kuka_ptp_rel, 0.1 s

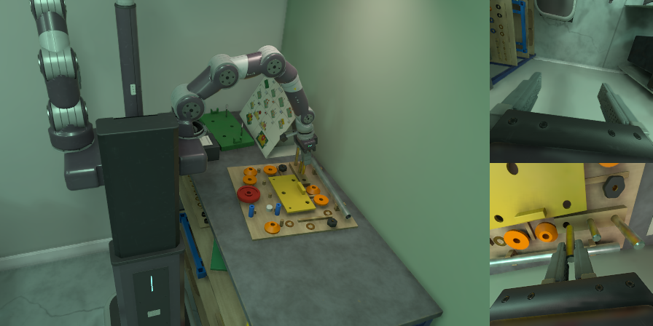R joints 92 48 20 82 -1 19 1, 40 -681 127, -1 -20 -98, 100 -5 0, 15. L joints 4 3 15 109 0 53 -4, 386 208 367, 0 0 -100, 0 100 0, 94. Torso joints 904. Base. Camera -1170 86 1082, 75 -31 -58, -33 -94 8

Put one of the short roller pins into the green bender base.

R: PTP_REL {A1 -2.26, A2 -2.88, A3 1.04, A4 3.07, A5 -0.03, A6 -1.32, A7 -0.09}
R: GRIP(0.2)
